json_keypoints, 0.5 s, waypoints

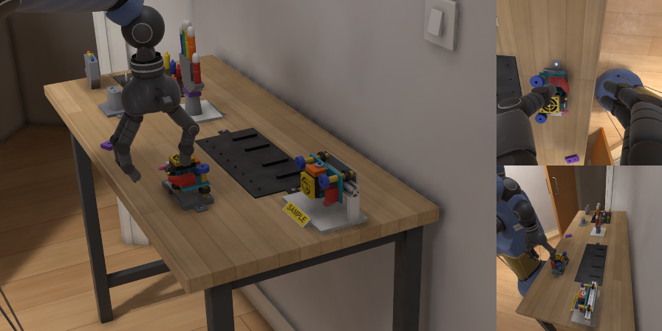R 552 -227 105, 1 0 -100, -97 -22 -1, 83, tips 0 -54 177, 15 52 178, -15 52 178. Base. Camera 449 -1667 759, 17 89 -42, 98 -21 -5
{"arm": {"points": [550.7, -228.0, 224.8, 601.6, -215.9, 105.3, 501.5, -238.9, 104.4], "thumb": [0.0, -53.5, 177.4], "index": [15.2, 51.6, 178.0], "middle": [-15.2, 51.7, 177.9]}, "base": [0.0, 0.0, 0.000]}

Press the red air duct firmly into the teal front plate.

{"arm": {"points": [551.6, -224.4, 252.6, 602.2, -212.4, 132.9, 501.9, -235.4, 132.4], "thumb": [0.0, -53.1, 177.1], "index": [15.2, 51.6, 178.1], "middle": [-15.2, 51.6, 178.0]}, "base": [-0.1, -0.1, 0.000]}
